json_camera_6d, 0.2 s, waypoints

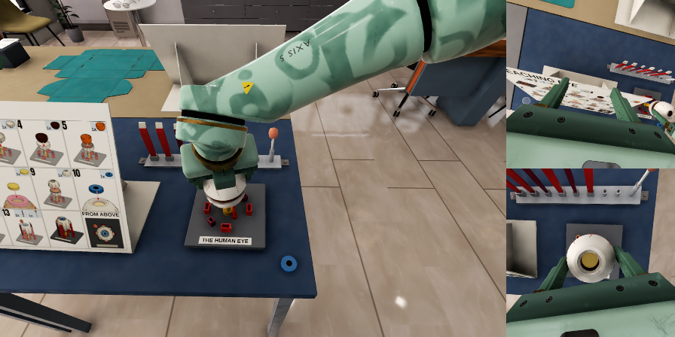R -57 19 459, -6 36 93, 97 -18 14, 82. L -424 -162 347, 0 30 95, 100 3 -1, 77. Base. Camera 487, 0 -67 -74
{"right": {"position": [-0.057, 0.019, 0.459], "rotation": [-0.219, -0.914, 0.342, 0.974, -0.182, 0.135], "gripper": 0.082}, "left": {"position": [-0.424, -0.162, 0.347], "rotation": [0.031, -0.952, 0.305, 1.000, 0.030, -0.006], "gripper": 0.077}, "base": [0.000, 0.000, 0.000]}

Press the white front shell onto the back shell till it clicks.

{"right": {"position": [-0.058, 0.021, 0.461], "rotation": [-0.218, -0.914, 0.342, 0.974, -0.182, 0.135], "gripper": 0.072}, "left": {"position": [-0.424, -0.162, 0.347], "rotation": [0.031, -0.952, 0.305, 1.000, 0.031, -0.006], "gripper": 0.077}, "base": [0.000, 0.000, 0.000]}
